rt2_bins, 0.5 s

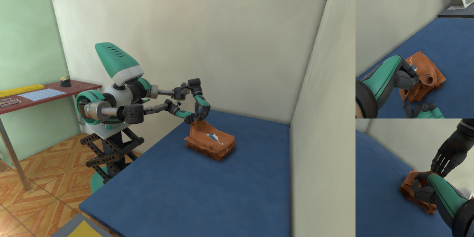R 570 156 58, 50 -1 -86, 86 -3 50, 0, tips 33 78 95, 29 110 121, 5 40 64, -10 37 58, -22 38 54. L 630 94 153, -4 -27 -96, -94 33 -6, 0, tips 13 -40 123, 18 -48 125, 4 -46 125, -13 -47 122, -28 -49 109. Base. Camera 996 -801 585, -45 79 -41, 87 49 1

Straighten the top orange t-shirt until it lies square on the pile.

0 128 129 128 128 128 128 255 128 128 128 128 128 128 128 128 128 128 128 128 128 128 128 127 128 126 128 125 128 255 128 128 128 128 128 128 128 128 128 128 128 128 128 128 128 128 128 128
